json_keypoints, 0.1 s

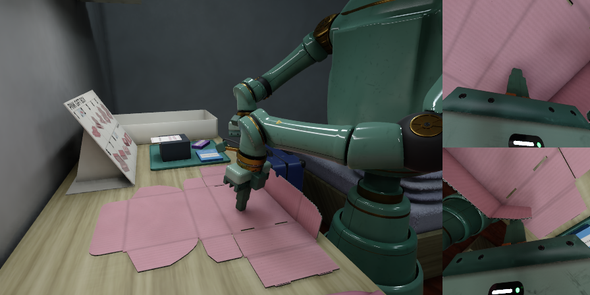R 387 -162 65, 3 8 -100, 87 -49 -2, 0. L 475 34 16, 10 -18 -98, -90 -44 -1, 0. Base. Camera 672 586 355, -25 -92 -30, -97 26 -1
{"right": {"points": [383.5, -172.3, 184.4, 377.8, -157.5, 65.0, 395.3, -167.3, 64.6]}, "left": {"points": [462.5, 56.6, 133.8, 465.6, 30.1, 16.3, 483.6, 38.8, 16.6]}, "base": [0.0, 0.0, 0.000]}

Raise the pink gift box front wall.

{"right": {"points": [403.5, -141.5, 188.0, 398.0, -126.5, 68.6, 416.2, -136.8, 68.3]}, "left": {"points": [461.1, 56.9, 122.5, 463.1, 30.1, 5.1, 481.2, 38.9, 5.1]}, "base": [0.0, 0.1, 0.000]}
